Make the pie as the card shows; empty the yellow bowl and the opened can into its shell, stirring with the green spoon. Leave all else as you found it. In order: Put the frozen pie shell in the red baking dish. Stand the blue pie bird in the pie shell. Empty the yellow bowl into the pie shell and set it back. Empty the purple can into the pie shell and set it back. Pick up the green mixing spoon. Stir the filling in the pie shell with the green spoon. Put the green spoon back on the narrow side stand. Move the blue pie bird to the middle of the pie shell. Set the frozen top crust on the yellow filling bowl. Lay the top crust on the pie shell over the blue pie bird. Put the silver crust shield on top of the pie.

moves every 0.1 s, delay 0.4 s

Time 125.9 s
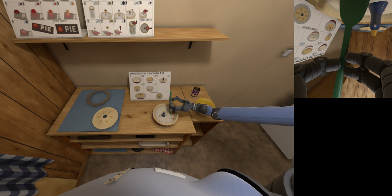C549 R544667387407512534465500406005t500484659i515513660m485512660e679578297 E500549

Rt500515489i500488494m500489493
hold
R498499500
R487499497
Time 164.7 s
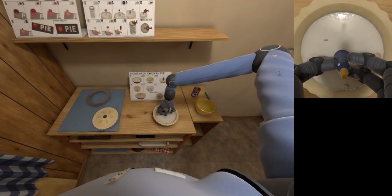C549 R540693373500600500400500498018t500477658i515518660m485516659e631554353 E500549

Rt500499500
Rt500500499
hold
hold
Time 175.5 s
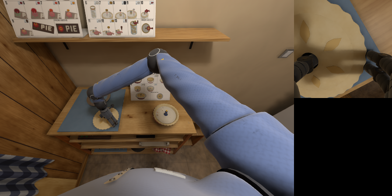C549 R417700357498600501579502439093t500441676i515556678m485557678e514563366 E500549

Rt500510501i500499500m500495500
Ri500497500
Rt500510500i500492500m500491500
hold
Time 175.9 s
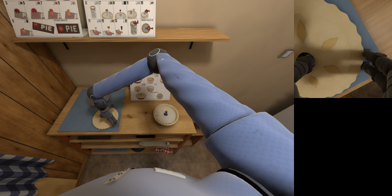C549 R417700357498600501579502439095t500436677i515551678m485555678e514563367 E500549

hold
hold
R500497499
R500493499
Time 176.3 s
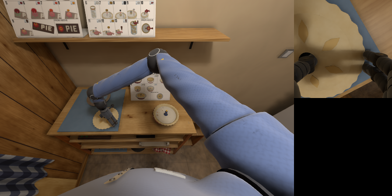C549 R417700357499600501579502439090t500439677i515550678m485553678e514563367 E500549

R500488499
R501482499
R504474499
R509466500
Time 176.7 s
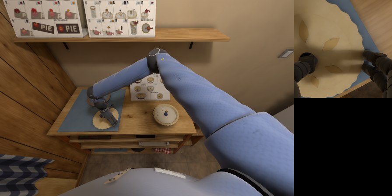C549 R417699357499600501579502439089t500439677i515550678m485552678e514563366 E500549

R514459501
R520455502
R523451501
R526448502
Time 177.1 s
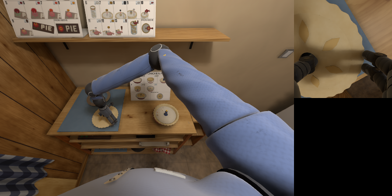C549 R418691357499600501580502439089t500440677i515550678m485552678e516559367 E500549

R526447502
R527449502e534464503
R531456502e534467501
R536464503e538469500
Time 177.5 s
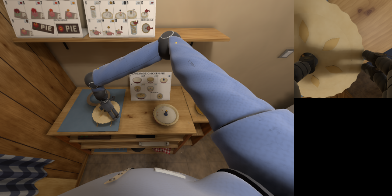C549 R428669358498600502579502439088t500440677i515549678m485552678e529542371 E500549

R543476503e541466498
R549484504e545469497
R554492504e552484498
R556497505e556494498
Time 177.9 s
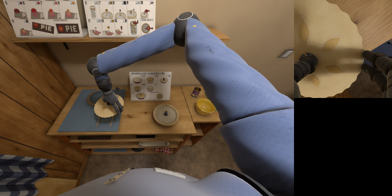C549 R441651359498600502579502439088t500440677i515549678m485551678e543527372 E500549

R557499505e557497496
R556499505500500500500e557496493
R556499504e558498491
R556498504e557500489
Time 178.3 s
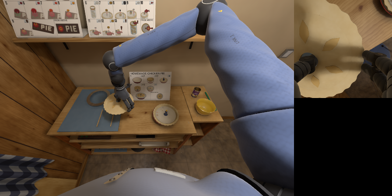C549 R464647362498600502580502439088t500440677i515549678m485551678e564519370 E500549

R556499504e557499486
R556499505e557499483
R555498505e557501481
R556498504e557501478
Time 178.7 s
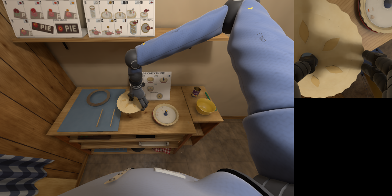C549 R488647364498600502580503439088t500440677i515549678m485551678e588517367 E500549

R556499504e556501475
R556498504e556501472
R555498505e553502471
R554498504e554509469
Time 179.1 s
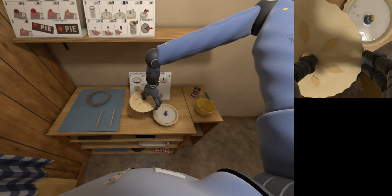C549 R512647367498600501580503439088t500440677i515549678m485551678e612517359 E500549

R554499504e554515467
R555498504e551511464
R557498504e547507462
R556498504e544506461
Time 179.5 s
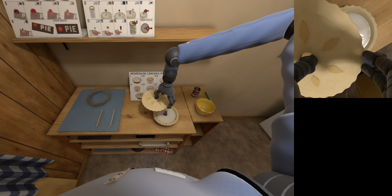C549 R536647369498600501580503440088t500440677i515549678m485551678e634518347 E500549

R555498504501501500500e541508460
R555498505e539507459
R556498505e536508459
R557498504e532508460
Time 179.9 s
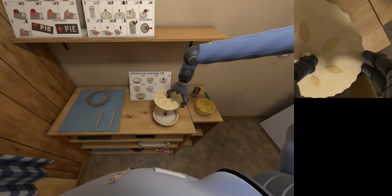C549 R560647372498600501580503440088t500440677i515549678m485551678e653521331 E500549

R556498504e530508460
R556498504
R555497505
R556498504
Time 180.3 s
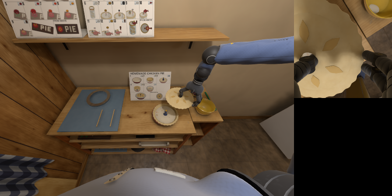C549 R584647374497600502579503439088t500440677i515549678m485551678e668524314 E500549

R555501504e519510468
R553505504e515509473
R549512504e512511478
R546520503e510513482
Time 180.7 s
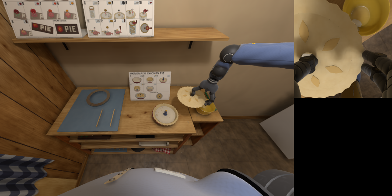C549 R608647377497600502579503439088t500440677i515549678m485551678e679528299 E500549

R542529503501500500500
R538535503
R533536502e505523494
R527530502e504525495
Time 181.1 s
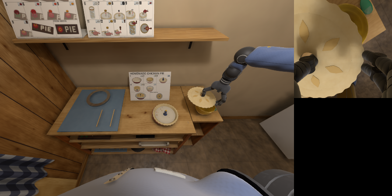C549 R630653379497600502579503439088t500440677i515549678m485551678e684532289 E500549

R520521501e503520496
R512513500
R505505500
hold
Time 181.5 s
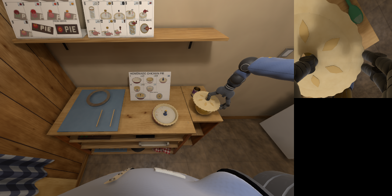C549 R644668381497600502579504439088t500440677i515549678m485551678e685540287 E500549

hold
R498497499
hold
hold
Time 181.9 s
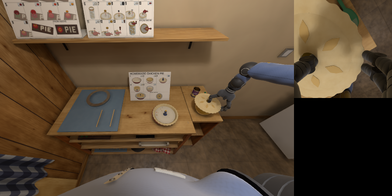C549 R648673381497600502579504439088t500440677i515549678m485551678e686544286 E500549

hold
R498497499
hold
R498497499
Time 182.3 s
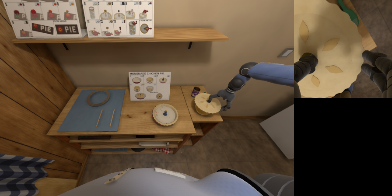C549 R648673381497600502579504439088t500440677i515549678m485551678e686544286 E500549

hold
hold
hold
hold
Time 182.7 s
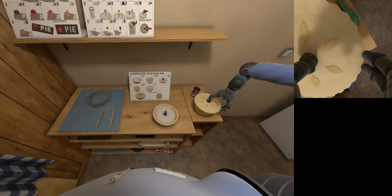C549 R648673381497600502579504439088t500440677i515549678m485551678e686544286 E500549

hold
hold
hold
hold
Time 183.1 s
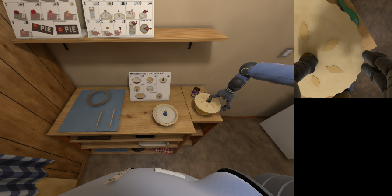C549 R648673381497600502579504439088t500440677i515549678m485551678e686544286 E500549

hold
R499501499
R499505499
R499509499
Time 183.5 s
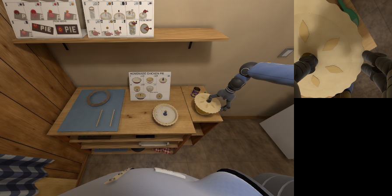C549 R648673381497600502579504439088t500440677i515549678m485551678e686544286 E500549

R499511499
R499511498
R499508498
R499504499
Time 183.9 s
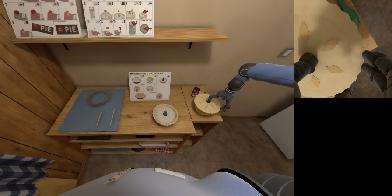C549 R648675381497600502579504439088t500440677i515549678m485551678e686544287 E500549

R498502499
hold
hold
hold
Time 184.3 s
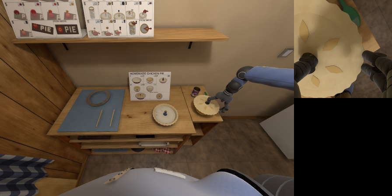C549 R648680381497600502579504439088t500440677i515549678m485551678e685546288 E500549

hold
R499498499500500500500t500504500i500497500m500496500
Rt500501500i500499500m500499500
Rt500499500i500501500m500501500
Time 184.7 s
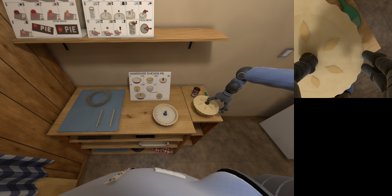C549 R648680381497600502579504439087t500440677i515549678m485551678e685546288 E500549

Rt500497500i500503500m500503500
Rt500496500i500504500m500504500
Rt500496500i500504500m500504500
Rt500498500i500504500m500504500
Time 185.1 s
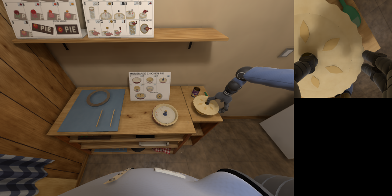C549 R648680381498600502579503439089t500439677i515550678m485552678e685546288 E500549

Rt500502500i500507500m500504500
Rt500504500
Ri500504500
hold
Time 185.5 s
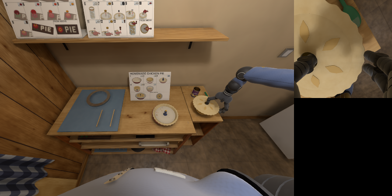C549 R648680381497600502579504439098t500435677i515554678m485556678e685546288 E500549

hold
hold
hold
R499493499
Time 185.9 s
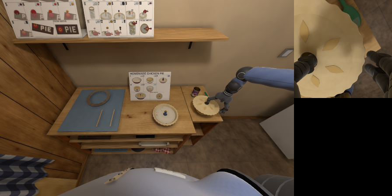C549 R648680381497600502579504439099t500438677i515559678m485559678e685546288 E500549

R499485499
R499475499i500493500m500493500
R499464498i500489500m500489500
R499457499i500489500m500489500e503488491
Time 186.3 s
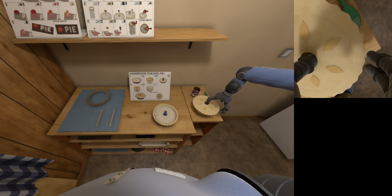C549 R648680381497600502579504439099t500438677i515559678m485559678e685546288 E500549

R499457499i500489500m500488500e501488495
R498466500i500488500m500488500e500490498
R499482499i500488500m500488500e499495501
R499495499i500488500m500488500e499500503
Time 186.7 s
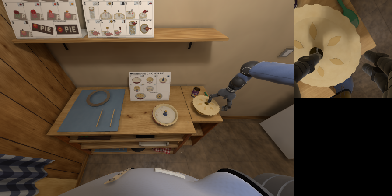C549 R648666381497600503579504439089t500439677i515550678m485550678e687542283 E500549

Ri500487500m500487500
Rt500504499i500499499m500499499
Rt500509500i500498499m500498499
Rt500508500i500495500m500496500
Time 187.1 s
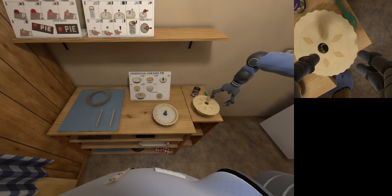C549 R648657381497600503579504439075t500439677i515537679m485536679e687540282 E500549

Rt500512500i500495500m500495500
Rt500512500i500496500m500496500
Rt500512500i500498500m500498500
Rt500512500
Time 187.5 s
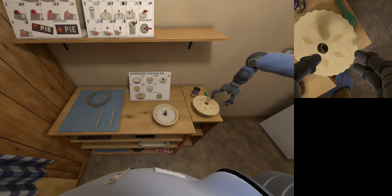C549 R648658381497600502579504439063t500446677i515531678m485531678e687540282 E500549

Rt500512500
Rt500512500
Rt500502499i500497499m500498499
Rt500502500i500499500m500499500
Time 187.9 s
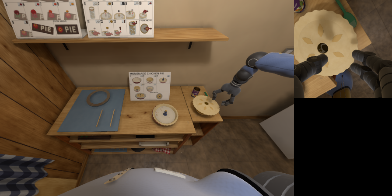C549 R648658381497600502579504439045t500460677i515527678m485527678e687540283 E500549

Rt500502500i500499500m500499500
Rt500506499i500498500m500497500
Rt500501500i500501500m500501500
Rt500501500
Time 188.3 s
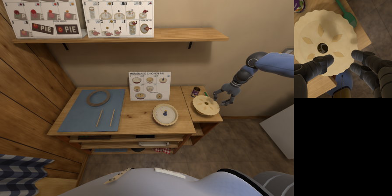C549 R648658381497600502579504439035t500468676i515525678m485526678e687540283 E500549

hold
hold
R502499498502499504500
R506500498504498509500
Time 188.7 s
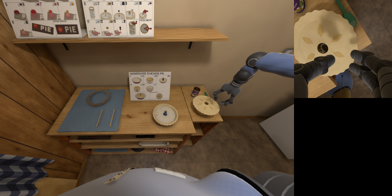C549 R648658381497600502579504439032t500471676i515526678m485526678e687540282 E500549

R512501496506497515500
R516502495509496521500
R518504494511495525500
R520504494513495527500
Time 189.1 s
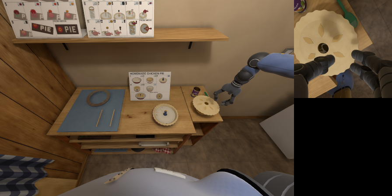C549 R649658381491600505580510440032t500472676i515527678m485527678e689542278 E500549

R520504496514495527500
R520504496514495527500
R519505496515496527500
R519505495515497526500
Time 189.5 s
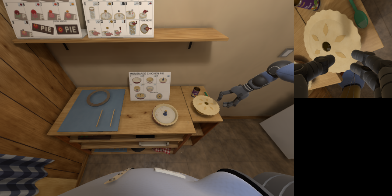C549 R655660380459590516575543449032t500472676i515527678m485527678e693549261 E500549

R516503495513498521500
R512502495510498516500
R509502496508499513500
R508502497508499512500
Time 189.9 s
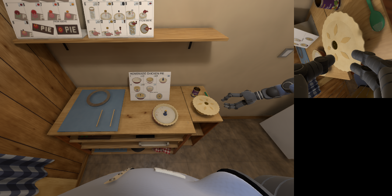C549 R663662380428564527554576465032t500472676i515527678m485527678e694554255 E500549

R505501497506500510500
R503499498504500507500
R501498498503500504500
R501498498503500503500
